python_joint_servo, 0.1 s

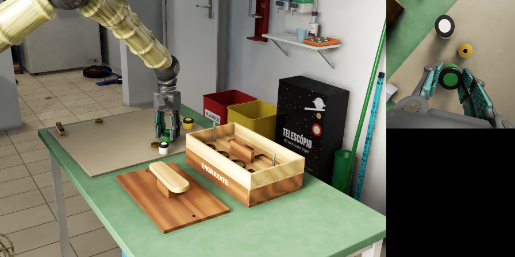R joints 129 22 28 95 -47 -52 -2, 800 -190 42, -1 -1 -100, -62 78 0, 44. Torso joints 526. Camera 291 -1533 633, 38 85 -37, 91 -41 0
arm.servo_j([2.248, 0.377, 0.487, 1.652, -0.822, -0.906, -0.031])
arm.gripper.move(0.044)
torso.move(0.526)

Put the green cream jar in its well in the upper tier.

arm.servo_j([2.285, 0.386, 0.492, 1.649, -0.800, -0.945, -0.050])
arm.gripper.move(0.036)
